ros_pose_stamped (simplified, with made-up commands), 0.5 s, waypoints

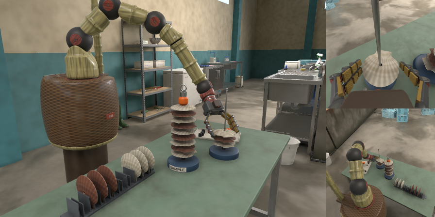R 738 186 106, 54 -46 -71, -64 -77 1, 117. Base. Camera 986 -879 490, -46 85 -24, 88 47 -2
pose: {position: {x: 0.7383, y: 0.1864, z: 0.1058}, orientation: {x: 0.869, y: -0.314, z: 0.357, w: 0.136}}
gripper: {position: 0.1172}
base: {forward: 0.0000, left: 0.0000, turn_left: 0.000}

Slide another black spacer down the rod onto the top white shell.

pose: {position: {x: 0.6876, y: 0.2308, z: 0.1411}, orientation: {x: 0.869, y: -0.318, z: 0.354, w: 0.131}}
base: {forward: -0.0003, left: -0.0002, turn_left: 0.000}
